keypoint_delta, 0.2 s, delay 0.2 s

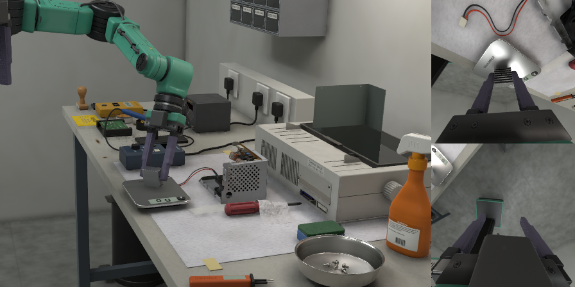R -370 222 1067, 0 100 0, -41 0 -91, 80. L -120 477 1368, -17 90 -39, 90 -2 -43, 39. Camera 1327, 1 28 96, 100 -3 0

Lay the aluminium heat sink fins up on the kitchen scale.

R500500500500500500500500500 L482484467525519563545522559
